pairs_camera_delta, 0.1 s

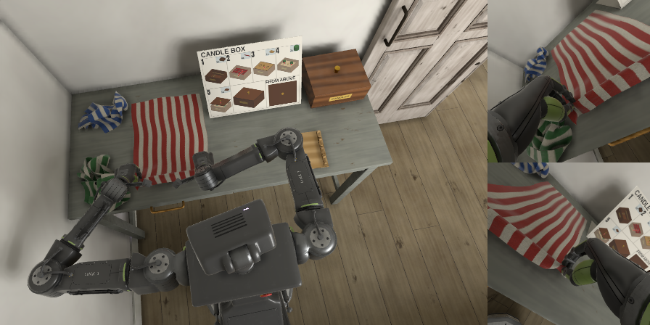R -166 24 1239, 1 32 95, -28 -91 31, 0, tips 18 42 123, 24 57 126, 9 55 125, -10 43 56, -22 42 51. L -418 68 1227, 3 38 93, 17 91 -38, 0, tips 15 -47 121, 23 -56 125, 2 -51 123, -10 -43 56, -22 -41 51. Base. Camera 2052, -2 -36 -93

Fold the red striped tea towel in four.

R: position x=+0 y=-3 z=-6 rotation rx=+0.2 ry=-0.1 rz=+0.0 thumb thumb_x=+2 thumb_y=+29 thumb_z=-15 index index_x=-3 index_y=-18 index_z=-7 middle middle_x=-5 middle_y=-15 middle_z=-8 ring ring_x=-1 ring_y=+0 ring_z=+1 little little_x=+0 little_y=+0 little_z=+0 | L: position x=+0 y=-2 z=-6 rotation rx=+0.2 ry=-0.1 rz=+0.0 thumb thumb_x=+4 thumb_y=-24 thumb_z=-13 index index_x=-3 index_y=+16 index_z=-8 middle middle_x=+3 middle_y=+10 middle_z=-6 ring ring_x=+0 ring_y=+0 ring_z=+0 little little_x=+0 little_y=+0 little_z=+0 | base forward=+0 left=+0 turn_left=+0.0
